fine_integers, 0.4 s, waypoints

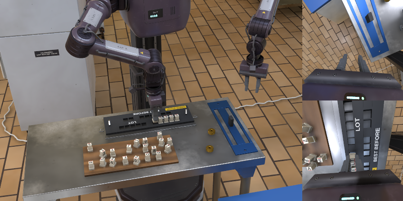R 336 -126 51, 0 0 -100, -99 17 0, 15. L 405 296 119, 0 0 -100, -68 -73 0, 34. Base. Camera 1735 -615 1118, -79 27 -55, 35 94 -4
33616,-12623,5137,-20282,23964,-1,1500,40519,29606,11946,29201,-11497,-4,3396,0,0,0

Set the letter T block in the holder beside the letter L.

33625,-12673,4888,-20281,23975,2,0,40506,29597,11945,29210,-11500,-11,3396,-2,10,-2
